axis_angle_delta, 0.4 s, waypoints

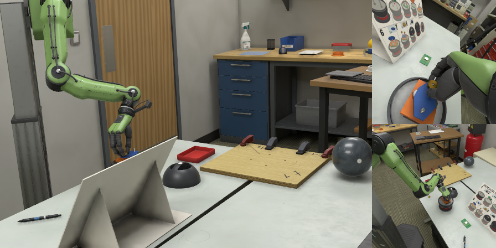R 267 -499 884, 5 -14 -99, -71 -70 6, 18, tips 15 30 124, 23 63 125, 6 64 125, -10 40 62. Base. Camera 133 -2298 1446, 20 95 -25, 97 -22 -5

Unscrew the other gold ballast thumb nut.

position: 0.0 -0.1 0.0; rotation: 0.12 0.12 0.99 46.7; gripper: 0.3; thumb: 0.0 1.3 -0.4; index: -0.1 -0.6 -0.2; middle: 0.0 -0.6 -0.1; ring: 0.0 0.0 -0.4
base: 0.0 0.0 0.0
